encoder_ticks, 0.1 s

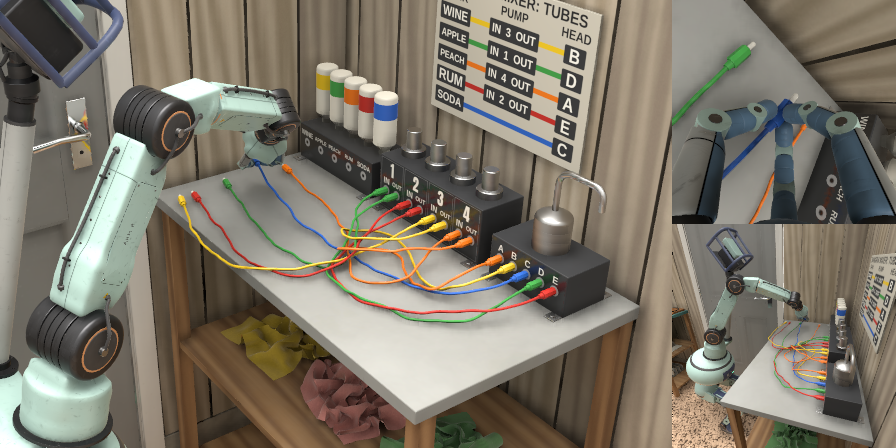R joints -21 12 87 44 47 -18, 541 334 78, 22 68 -70, 93 6 35, 9, tips 0 -16 146, 7 4 145, -12 7 147. Torso joints 25. Base. Camera -453 -1343 975, 51 71 -48, 82 -58 1
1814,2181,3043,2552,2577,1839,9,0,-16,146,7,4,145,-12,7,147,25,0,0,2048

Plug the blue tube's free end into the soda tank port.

1795,2143,3075,2473,2504,1989,0,0,-13,145,7,4,144,-8,2,145,25,0,0,2048
